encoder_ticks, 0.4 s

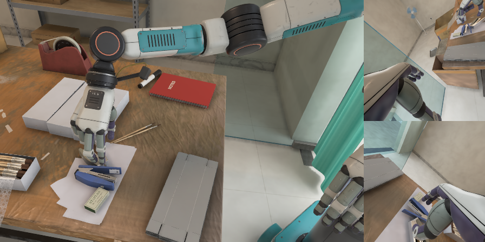R joints 54 40 -23 42 76 -73 -66, 629 -433 84, 0 0 -100, 71 70 0, 60, tips 15 10 122, 24 85 123, 6 85 123, -9 31 78, -18 32 70. L joints 18 -5 -46 130 -22 -115 32, 380 -41 168, 0 0 -100, -100 0 0, 93, tips 15 10 122, 21 -103 119, 4 -105 123, -13 -106 119, -28 -101 98. Torso joints 374. Camera 770 -9 525, -50 -59 -64, -80 60 8
2663,2506,1791,2531,2911,1216,1299,60,15,10,122,24,85,123,6,85,123,-9,31,78,-18,32,70,2250,1987,1530,3530,1794,738,2413,93,15,10,122,21,-103,119,4,-105,123,-13,-106,119,-28,-101,98,374

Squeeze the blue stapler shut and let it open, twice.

2655,2466,1785,2508,2895,1255,1296,60,15,10,122,24,85,123,6,85,123,-9,31,77,-18,33,71,2251,1987,1530,3530,1793,738,2413,93,15,10,122,21,-103,119,4,-105,123,-13,-106,119,-28,-101,98,374
